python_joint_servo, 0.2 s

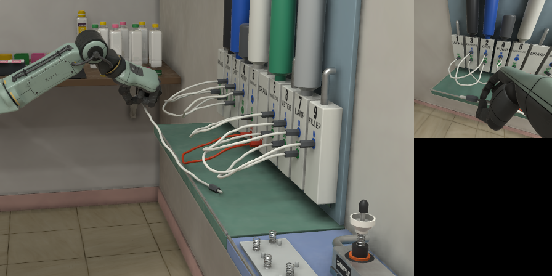R joints 2 -10 129 21 -74 17, 516 105 133, 12 50 -86, 99 -12 7, 0, tips 23 44 129, 26 63 131, 8 54 76, -13 52 68. Torso joints 690. Camera 159 -1747 552, 27 93 -26, 96 -28 2
arm.servo_j([0.039, -0.166, 2.253, 0.372, -1.294, 0.300])
arm.gripper.move(0.000)
arm.move_thumb(0.023, 0.044, 0.129)
arm.move_index(0.026, 0.063, 0.131)
arm.move_middle(0.008, 0.054, 0.076)
arm.move_ring(-0.013, 0.052, 0.068)
torso.move(0.690)

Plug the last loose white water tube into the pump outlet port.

arm.servo_j([0.043, -0.144, 2.266, 0.365, -1.344, 0.373])
arm.move_thumb(0.023, 0.049, 0.127)
arm.move_index(0.026, 0.058, 0.128)
arm.move_ring(-0.013, 0.052, 0.067)
